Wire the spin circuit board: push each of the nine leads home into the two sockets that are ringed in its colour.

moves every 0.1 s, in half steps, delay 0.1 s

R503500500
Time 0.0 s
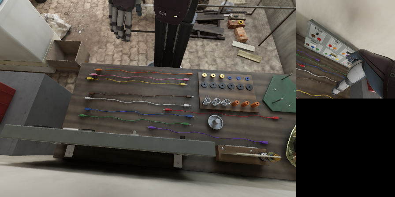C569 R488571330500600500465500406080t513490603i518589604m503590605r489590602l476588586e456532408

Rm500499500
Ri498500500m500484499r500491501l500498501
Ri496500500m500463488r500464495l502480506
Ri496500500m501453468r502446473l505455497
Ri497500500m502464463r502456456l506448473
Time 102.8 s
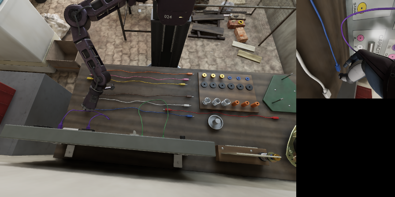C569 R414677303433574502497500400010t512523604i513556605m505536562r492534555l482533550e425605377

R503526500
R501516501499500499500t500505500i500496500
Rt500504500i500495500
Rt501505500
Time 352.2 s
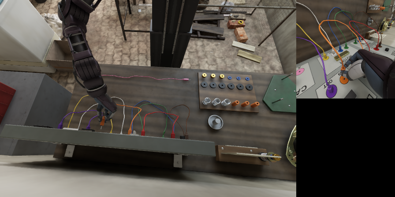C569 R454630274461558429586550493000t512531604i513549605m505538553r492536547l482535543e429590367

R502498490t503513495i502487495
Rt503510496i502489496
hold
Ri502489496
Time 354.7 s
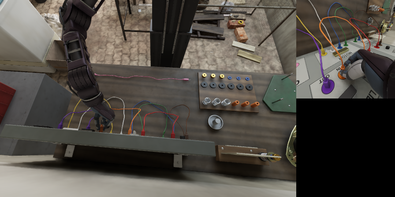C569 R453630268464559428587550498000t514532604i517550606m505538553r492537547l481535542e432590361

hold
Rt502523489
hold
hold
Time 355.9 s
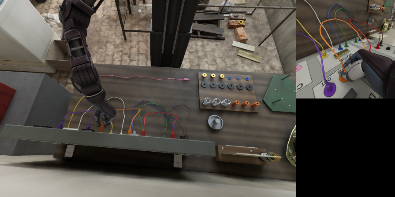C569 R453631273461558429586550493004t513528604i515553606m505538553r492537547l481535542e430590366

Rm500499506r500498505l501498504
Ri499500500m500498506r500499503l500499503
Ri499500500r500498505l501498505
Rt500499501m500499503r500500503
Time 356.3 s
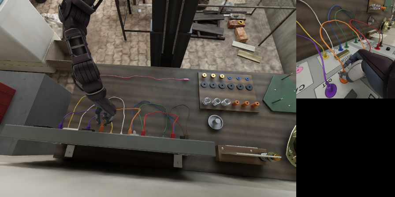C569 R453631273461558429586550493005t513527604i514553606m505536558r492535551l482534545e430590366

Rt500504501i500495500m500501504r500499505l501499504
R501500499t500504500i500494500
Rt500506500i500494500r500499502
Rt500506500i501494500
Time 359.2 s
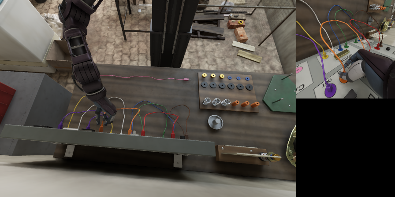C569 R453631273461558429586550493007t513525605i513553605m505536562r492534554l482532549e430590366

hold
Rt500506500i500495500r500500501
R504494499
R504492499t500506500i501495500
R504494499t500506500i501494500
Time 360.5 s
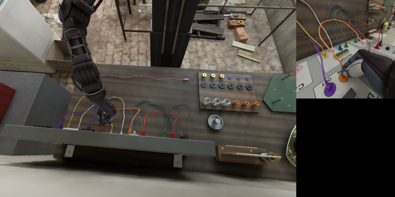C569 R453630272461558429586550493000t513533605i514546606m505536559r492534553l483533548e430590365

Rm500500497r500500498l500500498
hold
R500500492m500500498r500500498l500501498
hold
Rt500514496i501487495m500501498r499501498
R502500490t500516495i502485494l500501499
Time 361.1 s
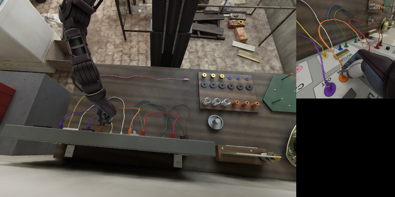C569 R454630272461558429586550493000t513533605i514546606m505537555r492534549l482533545e430590365

R502500487l500501499
R499500487t501517494i503485494m500501499r500501499l500501499
R499500487l500501499
R502500487m500500499r500501499
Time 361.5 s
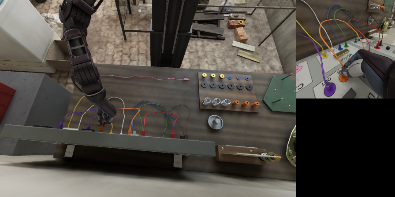C569 R453630272460558429586550493000t515534605i517545606m505538553r491535548l482535544e430590364

R503502489r500501499
R505500490
R503498492
hold
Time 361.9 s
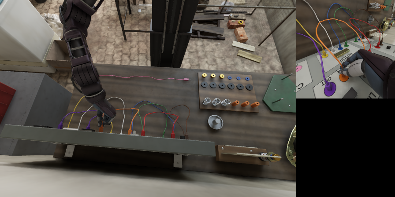C569 R453630271460558429586550493000t516534605i520544606m505538553r492536547l482535543e431590364

hold
hold
hold
hold
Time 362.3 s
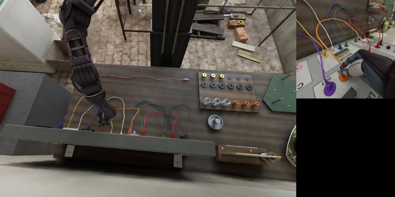C569 R453630271460558429586550493000t516534605i520544606m505538553r492536547l482535543e431590364

hold
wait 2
R503498497t498513495i496488495m500500501r500500501
R503498503t497504498i495496498m500499504l501499503
R503500503t497494499i495505499m500500505r500498504l501498505
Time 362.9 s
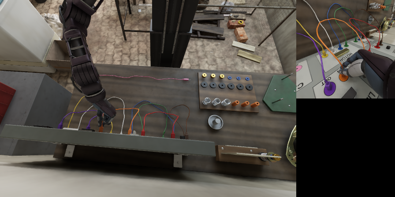C569 R453630272460558429586550493000t514533605i516545606m505537554r492536548l482535544e430590364

R501500501t499492499i498508499m500498507r500498507l501498506
R501500501t499492499i498509499m500499506
R503502503t500495500i498507500m500500505l500499502
Rt500498500i499502500m500500502r500500502l500500501
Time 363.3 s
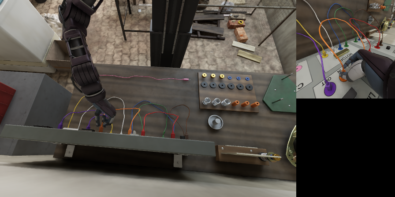C569 R453630272461558429586550493007t512525604i513554605m506536562r492534554l482533549e430590365

Rm500501501
hold
Ri500499500
hold
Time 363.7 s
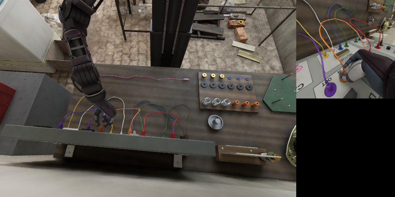C569 R453631272461558429586550493007t512525604i513554605m506537563r492534555l482533550e430590365

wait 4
R503498500t500504500i500496500
R503496500t500505500
R503496500i500496500
Rt500504500i500496500
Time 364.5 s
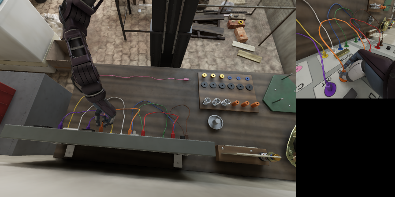C569 R453630272461558429586550493002t513528604i513550605m506537563r492534555l482533550e430590365

R501498499t500504500i500496500
Rt500504500i501495500
R503498494t500504500i500500499
R502498490t500503498i501496498m500500499
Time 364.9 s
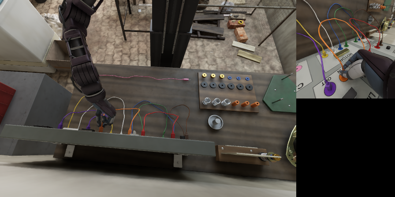C569 R453630271461558429586550493000t513531605i513547606m506537563r492534555l482533550e430590364

R502498490t500507497i501492497m500500497r500500497l500500498
R503498489
R503496489m500500497l501500498
R503496489m500500497r500500498l501500498
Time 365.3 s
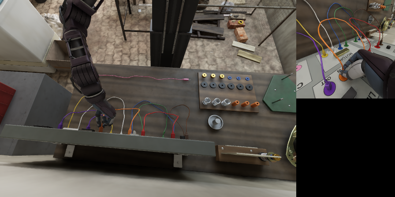C569 R453630271461558429586550493000t514532604i514547605m506537560r492534553l482533548e431590363

R502498487
R502500487m500500497r500500498l500500498
R499500487
R496498487m500500498r500500498l500500498
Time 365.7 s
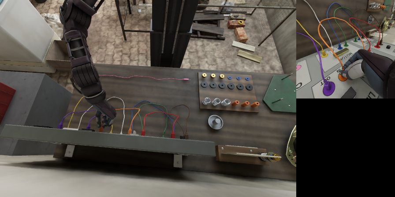C569 R454630270461558429586550493000t514531604i514546605m506537557r492534551l482533546e431590363

hold
hold
hold
R499498490t499507498m500500499r500501499l500501499
R500498497
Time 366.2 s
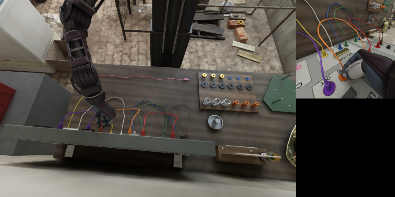C569 R453630270461559429586550494000t514531604i514546605m506537555r492534549l482533545e431590363

R501500504
R501500507e498506513
R502500509r499501500l500501500
R504498510t501503499i501497499m500500501r500500501l500500501
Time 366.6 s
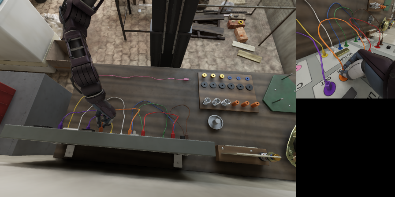C569 R453630271461558429586550493000t513532604i514547605m506537555r492535549l482534544e431591364

R504496510t501497500i500504500m500500502r500498503l500500503
R508490515t500492500i499508500m500499506r500499505l501499506
R510486523t500491500i499509500m500500504r500500504
R512484546496508498500r500500503l500499503
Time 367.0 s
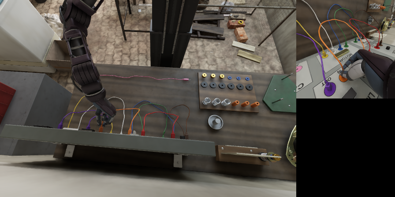C569 R454629273461558429586550493004t513527604i513551605m506537558r492534552l482533548e429591366

R507486570494516497500t500497500m499500502r500500502
R492502586493522495500i500501500m499500503
R478522591492528494500
R469534591490534492500
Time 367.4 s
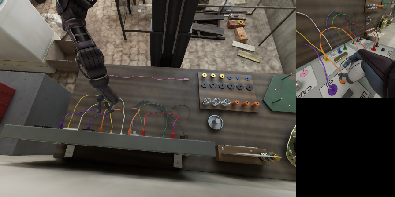C569 R453629288453556432586547480011t513523604i513556605m505537562r492534555l482533550e424589382

R465540583488540492500e499510596
R465542578486546491500e517528596
R467542574485548489500e535542595
R469540569485550489500
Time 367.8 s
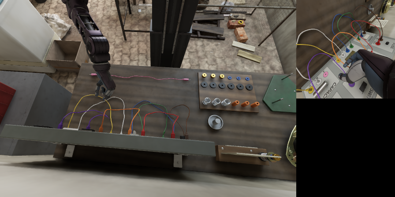C569 R445637306438554443578538451011t513523604i513556605m505537562r492534555l482533550e426594402

R469538567485552489500
R469536561485550489500
R469538561486550491500
R468538562486552491500
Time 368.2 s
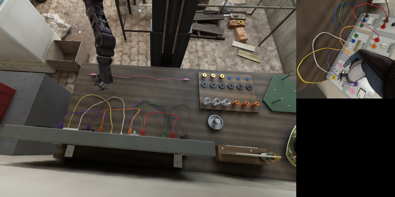C569 R437645321425555462557524422011t513523604i513556605m505537562r492534555l482533550e441604419

R467538565485552489500
R466542569485550489500
R463544572486548491500
R461548573488544492500
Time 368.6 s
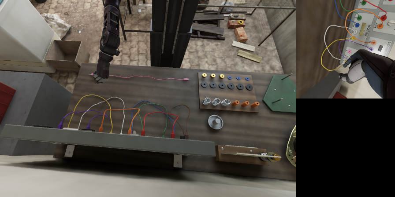C569 R429653336420558485526511404011t513523604i513556605m505537562r492534555l482533550e462611431

R460550575489540494500
R461554570490532492500e557506515
R468558562493526495500e525500510
R474556543494520497500e510504499
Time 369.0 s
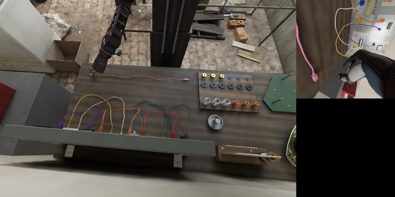C569 R420664353422562502500502400011t513523604i513556605m505537562r492534555l482533550e474612435

R483552523496514498500e508510488
R493538507499506499500e503508486
R500524500e499506490
R501512499e496502496
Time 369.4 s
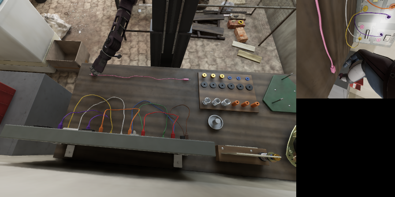C569 R416674358423563507491500400011t513523604i513556605m505537562r492534555l482533550e475614432

hold
hold
hold
hold
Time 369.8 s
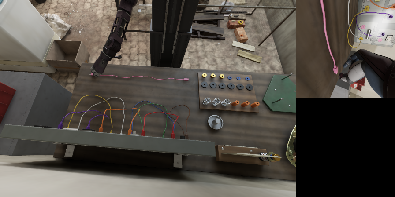C569 R417675358423563507491500400011t513523604i513556605m505537562r492534555l482533550e474614432

hold
R500498494
hold
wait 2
R494510500499500499500
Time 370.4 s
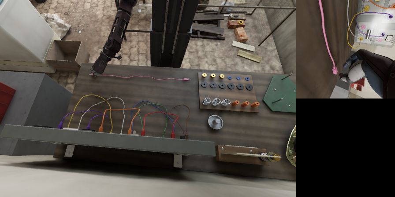C569 R416675357423564507491500400011t513523604i513556605m505537562r492534555l482533550e474614432

R489522500499498496500
R490528498500498494500
R494528500500498494500t500505500i500495500
R497524500
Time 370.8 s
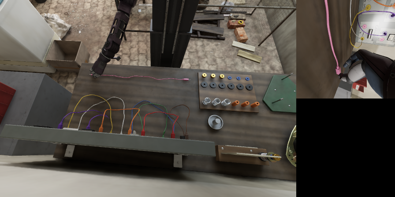C569 R414680358425566506492500400011t513523604i513556605m505537562r492534555l482533550e473615430

R500516500i500495500
Rt500504500i500495500
Ri501495500
Rt500504500i501493500
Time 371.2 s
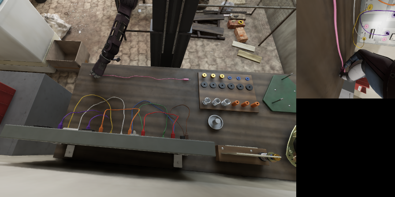C569 R414682358425566505493499400003t512528604i513552606m505537562r492534555l482533550e473616428

Ri501492499
R501498501501500499500t500503499i501494498
R500490500t501508497i502491496m500500498r500500498l501500498
R499472499t502510496i502490496m501500497
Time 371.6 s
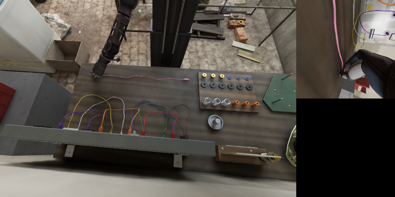C569 R414681358426567505493500400002t512528605i513549606m505537562r492534555l482533550e472615429

R501458499t501508498i501495498r500500497
R504458499t501505499i500496499m500500497l500500498
R504470499m500500497r500500498
R501484499r500501498
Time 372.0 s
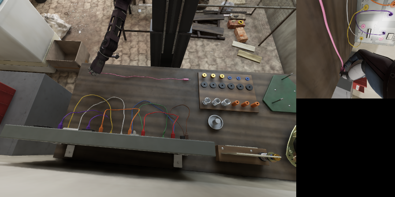C569 R414674358426567505493500400001t513529604i513549606m505537559r492534552l482533547e468611434

Rl500501499
hold
hold
R503486497t501509497i501491497
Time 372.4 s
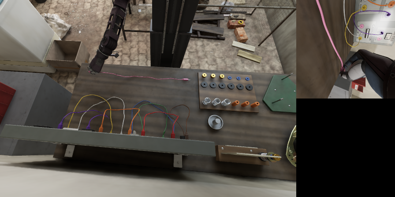C569 R414673358426567505493500400002t513529605i513549606m505537557r492535550l482534546e468611434

R505470493501496501500t501512496i502489496m500500498r500501498l500501499
R511454476508486506500i502488496l500501498
R522446456515476513500t501512496m500500498
R531452436520468519500i502488496m500500498r499501498l500501498
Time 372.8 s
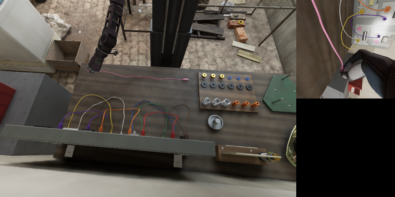C569 R416664353422563501503505400001t512529604i513549606m506537555r492535549l482535544e460607435

R536466427525462521500m500500498
R533476429526458522500
R530480438527456524500
R526484446527456521500t502515495i502485494m500501499
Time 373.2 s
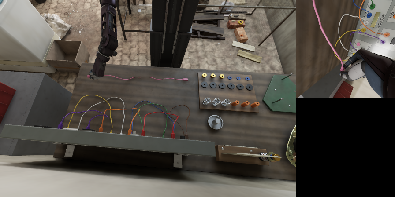C569 R423657338414550487529526408001t512529604i513549606m506537554r491536547l481536543e447605427

R524488449527458521500t502514495i502487495
R518494451526458522500t502516494i503484494
R514498450526458522500t502518493i503482493
R508502449526458522500t503521492i504480491
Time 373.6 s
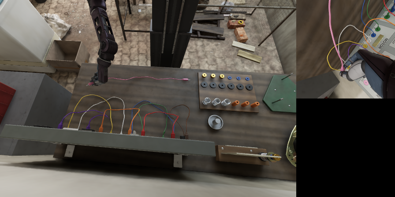C569 R426656327414540469549550428001t512530604i515549606m506538553r491536547l481536543e435600415

R504506448527458521500t503522491i503477489
R502510446527458521500t505524489i502475487
R501512442527458521500t506524489
R500514435526456522500
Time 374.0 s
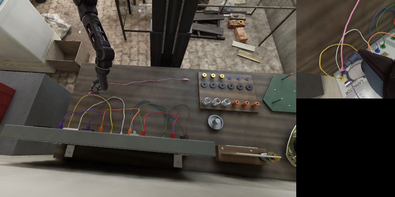C569 R427657315420534450557571457000t511530604i513548606m506538553r491536547l481536543e428596400

R497516429525458521500
R495520418526460520500
R494524405525462518500
R494526402516472515500
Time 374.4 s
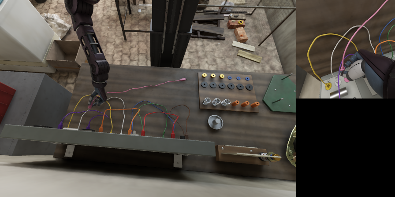C569 R426662297432533434553584488000t513530604i513548606m506538553r491536547l481536543e428596382

R496526404510482508500
R498522418506492503500
R497516435
R499510457
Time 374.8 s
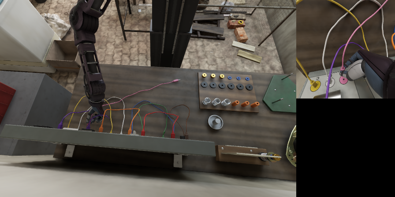C569 R424667278436534431550587497000t513530604i513548606m506538553r491536547l481536543e437599365

R501504477
R502502490t503521491i504479490
Rt503514495i503486494r500500499
R501498501t502511496i502488495
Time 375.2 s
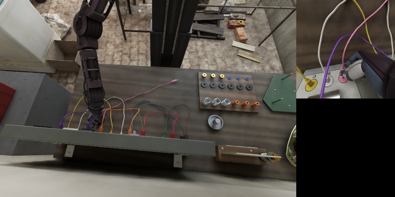C569 R424668275436534431550587496001t513530604i514549606m506538553r491536547l481536543e440599361

hold
hold
hold
hold
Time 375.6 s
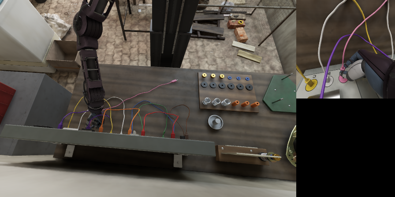C569 R424668275436534431550586496001t514530604i513549606m506538553r491536547l481536543e439599361

hold
R503500503
R503500506
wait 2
R503498500
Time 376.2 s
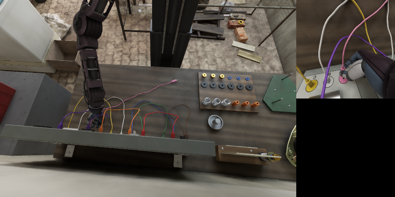C569 R424668276436534431550586496001t514530604i513549606m506538553r491536547l481536543e439599362

hold
R503498497503494500500
R499494493510486499500
R496494490510484499500
R499496493t501513496i503486495
